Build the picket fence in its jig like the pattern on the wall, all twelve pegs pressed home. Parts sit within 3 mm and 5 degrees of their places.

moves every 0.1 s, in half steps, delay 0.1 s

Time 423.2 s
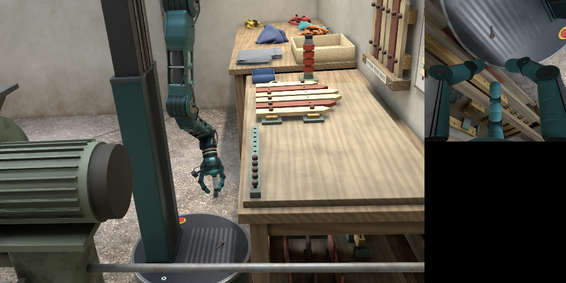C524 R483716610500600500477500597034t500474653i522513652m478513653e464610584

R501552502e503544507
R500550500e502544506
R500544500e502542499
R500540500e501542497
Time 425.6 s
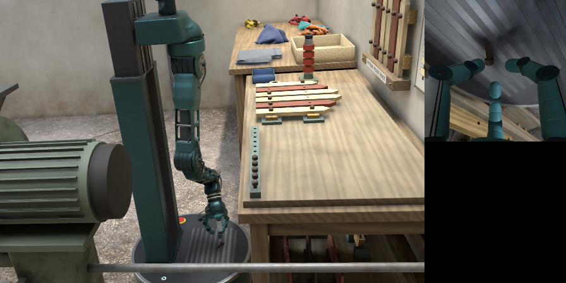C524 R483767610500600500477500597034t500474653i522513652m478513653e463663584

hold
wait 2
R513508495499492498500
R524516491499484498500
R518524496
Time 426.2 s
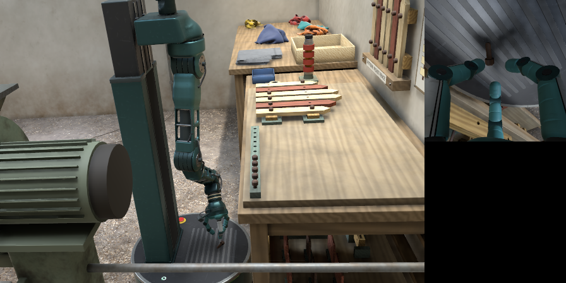C524 R484768610500600500475500597034t500474653i522513652m478513653e463663585

R506530498500496500500
R502534499
R500536500
R500528500
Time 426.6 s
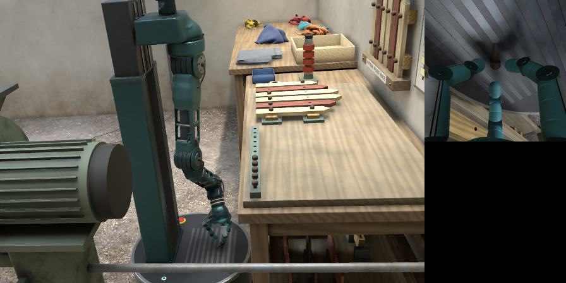C524 R487774609500600500470500595034t500474653i522513652m478513653e464664590

R500520500
R500512500
Rt500503500i498499500m503498500
Rt500509500i493496500m508496500
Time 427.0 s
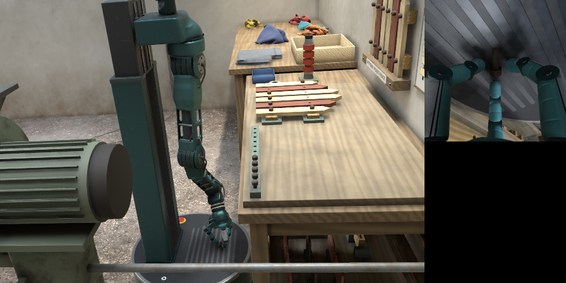C524 R487779610500600500470500595034t500474653i522513652m478513653e466665595

R500500500t500513500i490494500m511494500
Rt500511500i490494500m510494500
Rt500504498i495497498m505497497
Rt500506496i492495495m509495494
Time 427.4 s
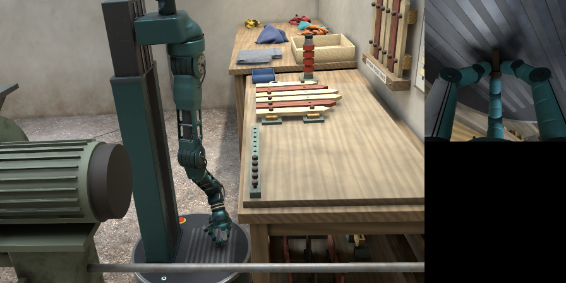C524 R487779609500600500470500595015t500485653i514508653m486508653e466665595

Rt500508495i489494493m512493493
Rm510494495
hold
hold
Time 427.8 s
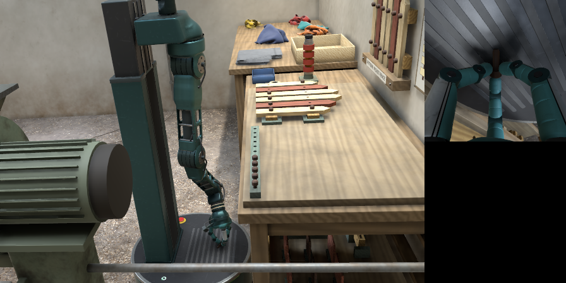C524 R487779609500600500470500595012t500486652i513508652m487507652e466665595

hold
R498500501
hold
hold
hold
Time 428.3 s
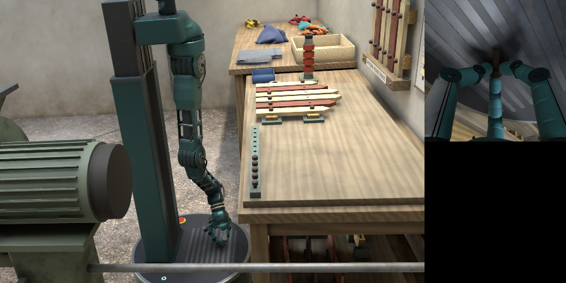C524 R486779610500600500470500595012t500486652i513508652m487507652e466665595

R499496498
R499490498
R500484500
R501480502
R500474500
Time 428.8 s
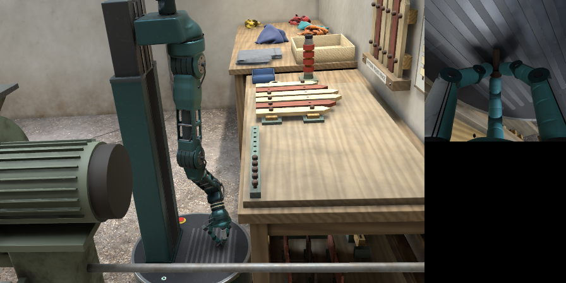C524 R486777610500600500470500595012t500487652i513508652m487507652e465665593

R500470500
R499472498
R500474500
R500478500
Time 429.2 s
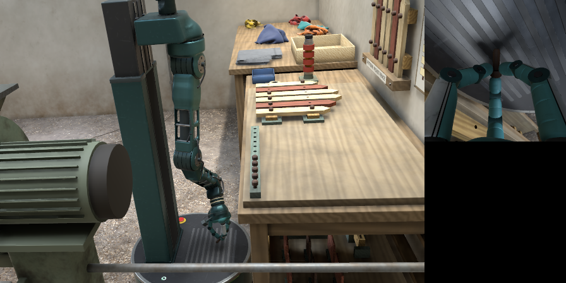C524 R486771609500600500470500595012t500487651i513508652m487507652e463664587

R500484500
R500492500
hold
hold
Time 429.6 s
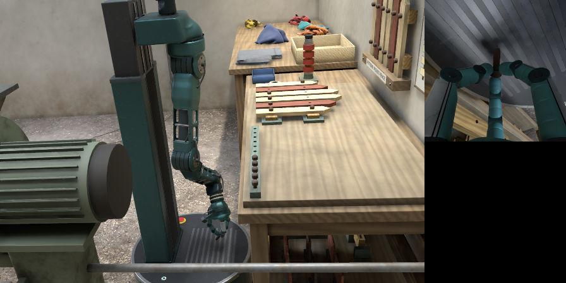C524 R486767609500600500470500595011t500487651i513508652m488507652e462663584

hold
R500496500
R500486500e499484498
R500474500e500472500
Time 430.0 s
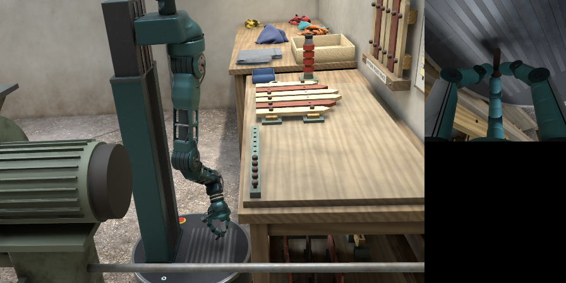C524 R486767610500600500470500595011t500488651i513508652m488507652e461663584

R500466500t500504498i490494494e501462502
R500458500t500503499i496498498m505497497e499458498
R500502500t500496503i505503504m496502503e502496506
Rt500495502i505503503e501520502
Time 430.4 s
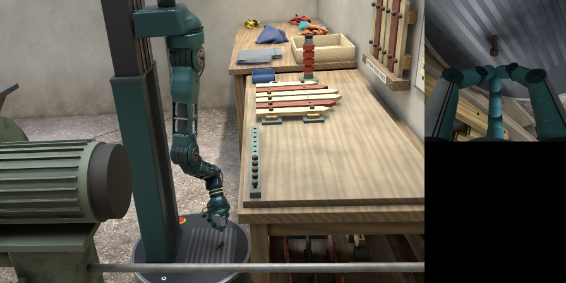C524 R486760609500600500470500595000t500491649i507504648m493504649e461655584

Rt500500501i499500500m501499500
Rt500506497i492496496m508496496
Rt500507497i491495495m509495495
Rt500505497m507496496
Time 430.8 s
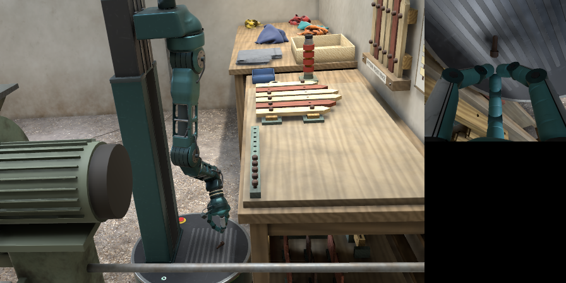C524 R486763609500600500470500595001t500490651i508505650m493504650e461658584

Rt500501500i498499500m502499499
R502510499500504500500t500499500i501500500m500500499
R501522497500510500500t500493501i506503501m494503501
R501530497500510500500t500489502i510506502m489506502
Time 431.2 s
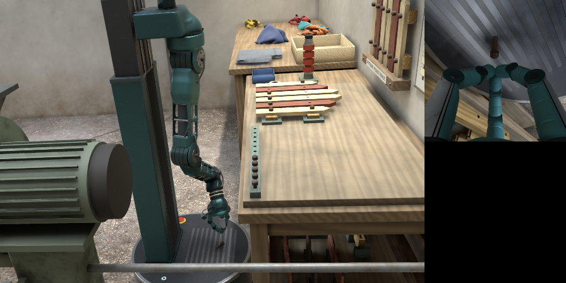C524 R486764609500600500472500596001t500490650i508505650m493504650e461658585

R501532497t500489502i510506503m489506503
R500532500500502500500i507504502
R500530500
R500530500
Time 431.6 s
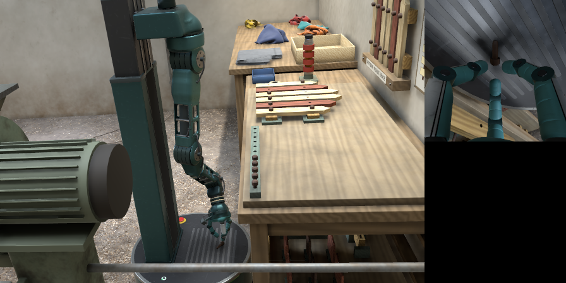C524 R486771609500600500476500597025t500479652i518510652m482510653e463660591

R500528500
R500526500
R500522500
R500518500
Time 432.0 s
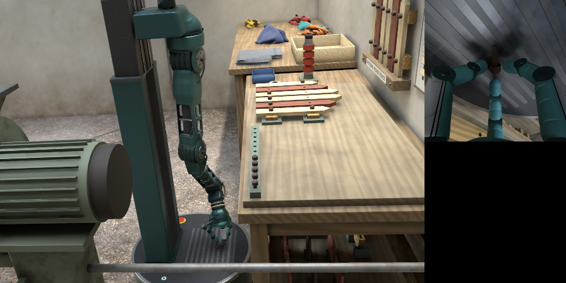C524 R487777609500600500476500597026t500478652i519511653m482511653e467661598

R500512500
R500508500
Rt500501500i499499500m501499500
R500502500t500507500i495497500m505497500
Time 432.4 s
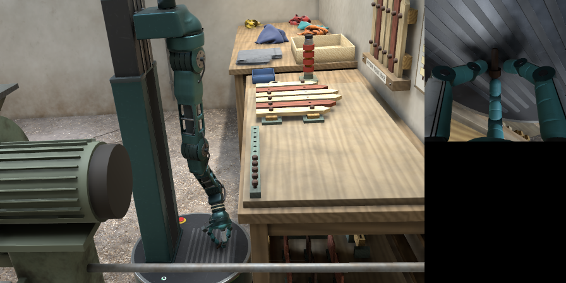C524 R487780609500600500476500597026t500478652i519511653m482511653e470661603

Rt500510500
Rt500505500i495497500m505497500
Rt500502500i495497500m505497500
Rt500503499i496498498m505497498
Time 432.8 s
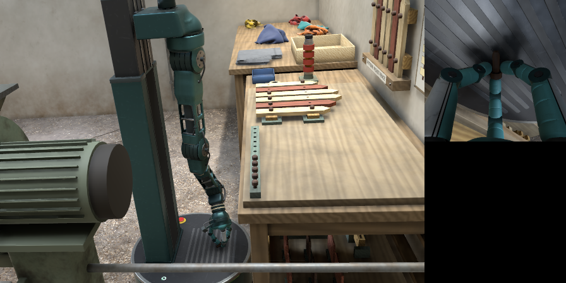C524 R487780609500600500476500597016t500485653i515508653m485508654e470661603

Rt500506497i494497496m507496496
hold
R500498500
R500488500t500504498e499488498
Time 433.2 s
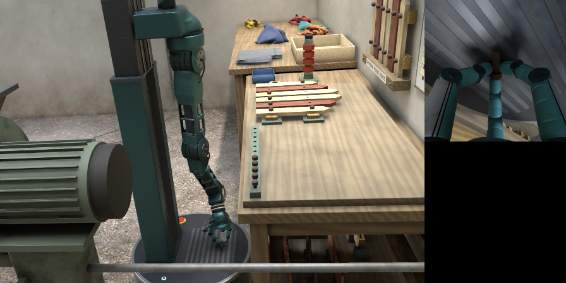C524 R487780609500600500476500597014t500486652i514508652m486508653e470661603

R500476500e500476500
R500466500e501464504
R500458500e499460496
R500450500e492458484
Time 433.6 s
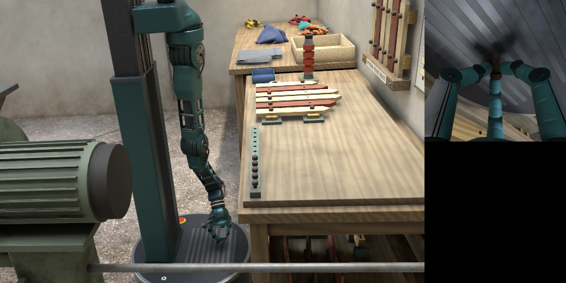C524 R487774609500600500476500597014t500486652i514508652m486508653e470657603

R500450500e492458484
R500456500e496458495
R500460500e500458500
R500460500e499460498
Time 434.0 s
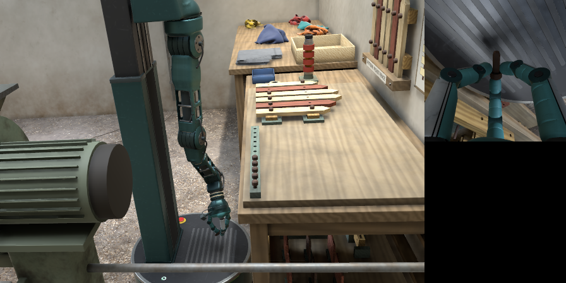C524 R486764609500600500476500597014t500486652i514508652m486508653e468648600

R500460500e500460500
R500460500e500458500
R500462500e501460502
R500462500e501460502
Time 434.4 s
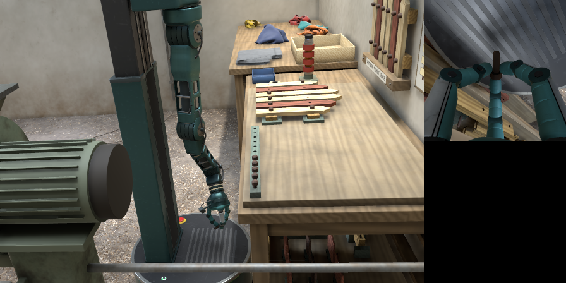C524 R487755609500600500476500597014t500486652i514508652m486508653e468639600

R500460500e500460500
R500462500e501460502
R500462500e500460500
R501460502e499460498
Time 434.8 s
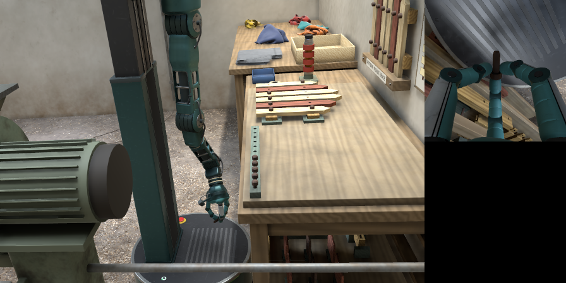C524 R486746609500600500476500597014t500486652i514508652m486508653e468631600

R500460500e499460498
R499462498e501460502
R500462500e501460504
R500460500e501460502
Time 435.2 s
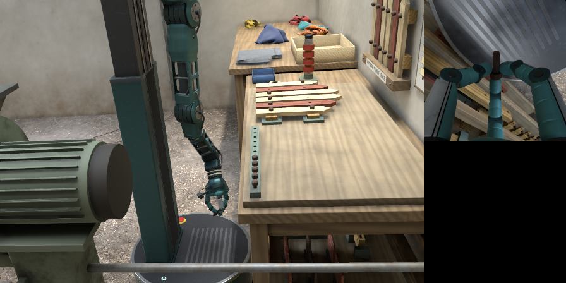C524 R486738609500600500476500597014t500486652i514508652m486508653e468622600

R500458500e500458500
R500462500e503458507
R500472500e512460521
R500484500e509474518
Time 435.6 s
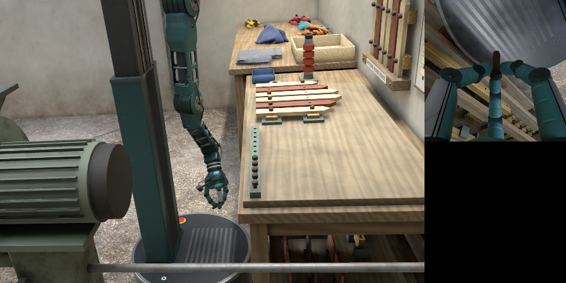C524 R487730609500600500476500597014t500486652i514508652m486508653e469613601

Re502490506
R500498500i496497498m507495496
hold
hold
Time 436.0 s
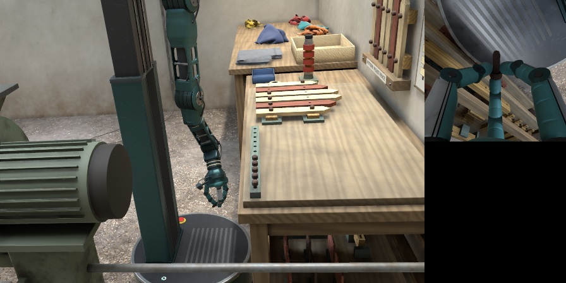C524 R487728609500600500476500597014t500486652i514508652m486508653e470610603

R500498500500502500500
R495486510500514500500
R491472521501528497500
R482456532503542497500
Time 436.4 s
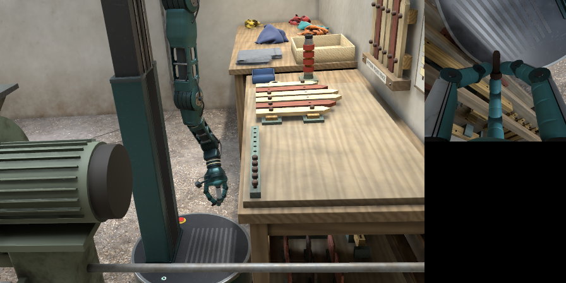C524 R486726610501600500483500599014t500486652i514508652m486508653e469610602

R477446541502552499500
R474442546503558501500
R475440548504560499500
R478440544502560499500
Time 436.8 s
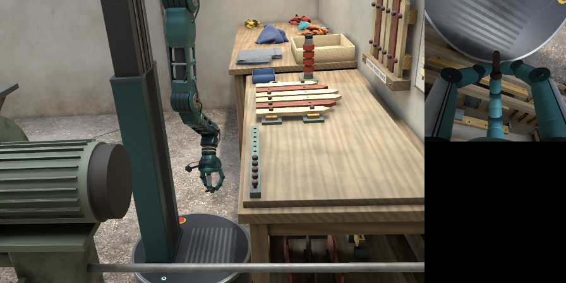C524 R481715619502600501522499598014t500486652i514508652m486508653e467609594

R481440541502562499500
R485442540502562499500
R487442541503562501500
R494442541503562501500
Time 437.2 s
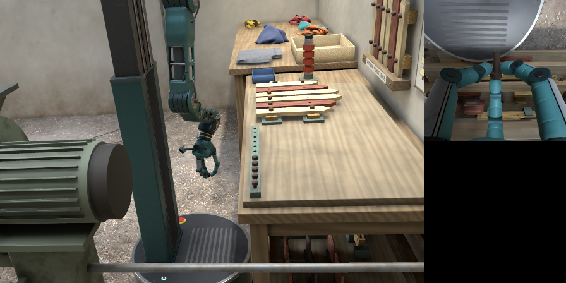C524 R477702628504600501562497578014t500486652i514508652m486508653e465608590

R498440541503560501500
R503438544504560500500
R507436542504560499500
R512432543502562499500
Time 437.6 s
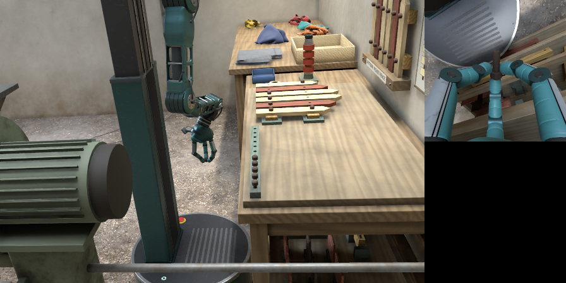C524 R477688637504600501590496543014t500486652i514508652m486508653e463608588

R516428543503562501500
R522426543504560500500
R527424543503560501500
R529422543503560501500
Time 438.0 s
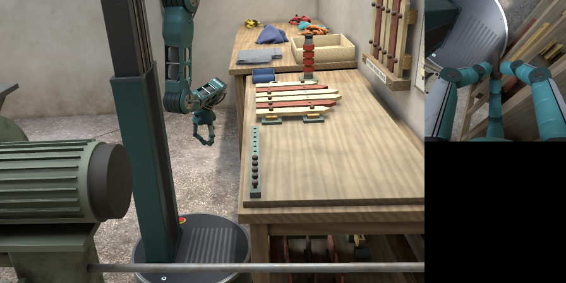C524 R481673646505600501600495498014t500486652i514508652m486508653e461608589

R532420539503560501500
R535418538503560501500
R539418535501560504500
R542420532501562504500
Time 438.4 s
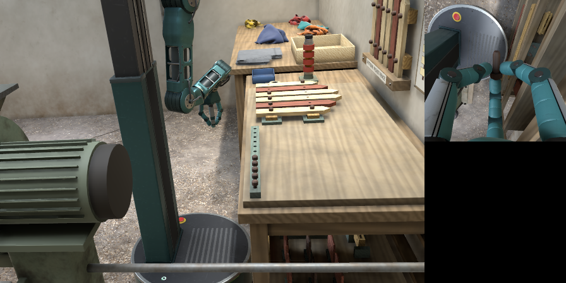C524 R488655655503600501589497455014t500486652i514508652m486508653e462609594

R545424528501562504500
R549426522502560506500
R554430518504560505500
R560434512503560503500
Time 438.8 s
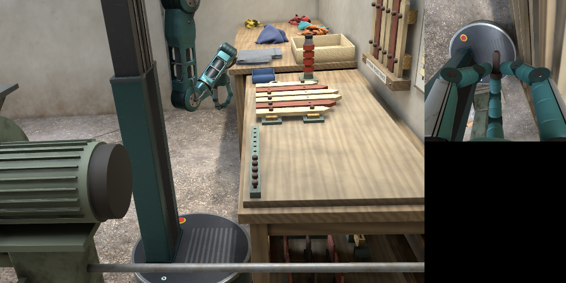C524 R498638661500600502560501420014t500486652i514508652m486508653e467610602

R564438506503560503500
R571444495504560505500
R577450484504560505500
R583456471503560503500
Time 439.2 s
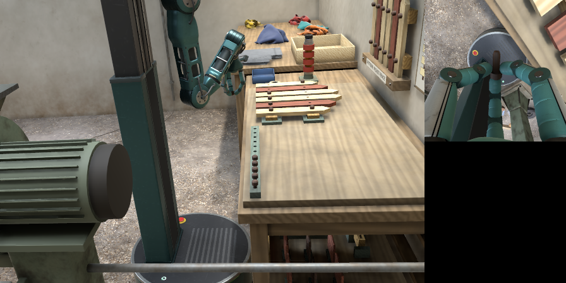C524 R512625661498600505519506402014t500486652i514508652m486508653e475610609

R586464462502558499500
R586472449502556499500
R584476439502552499500
R578484428499550498500
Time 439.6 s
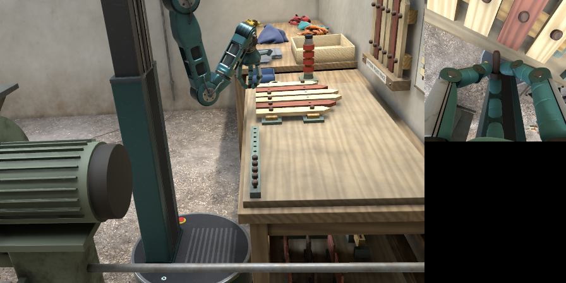C524 R531618652500600509476508403014t500486652i514508652m486508653e483609612

R571490422497548499500
R565496416496546500500
R559502412496544500500
R554506410496544500500
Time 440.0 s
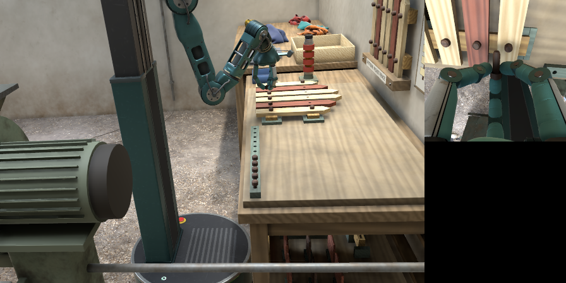C524 R546616635502600507444507418014t500486652i514508652m486508653e490608610

R549512407496542500500
R545518404494542502500
R544524405494544502500
R542532407496544501500
